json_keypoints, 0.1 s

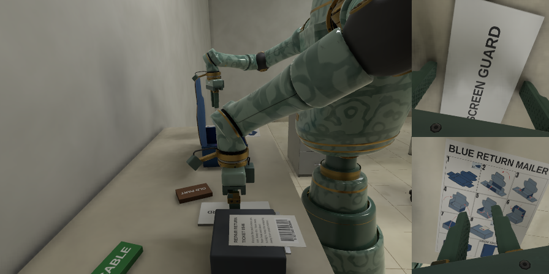R 485 -265 139, 0 0 -100, 49 -87 0, 28. L 331 384 12, 0 0 -100, 13 -99 0, 103. Base. Camera 270 866 349, 22 -93 -30, -97 -21 -7
{"right": {"points": [484.5, -264.9, 258.5, 472.9, -244.4, 138.4, 496.6, -286.3, 138.6]}, "left": {"points": [330.8, 383.5, 132.0, 339.5, 322.4, 12.0, 323.2, 444.8, 12.0]}, "base": [0.0, 0.0, 0.000]}

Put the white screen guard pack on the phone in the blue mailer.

{"right": {"points": [485.0, -264.7, 258.2, 473.3, -244.2, 138.1, 496.9, -286.1, 138.3]}, "left": {"points": [330.6, 383.4, 130.4, 337.5, 333.7, 10.4, 324.2, 433.3, 10.4]}}
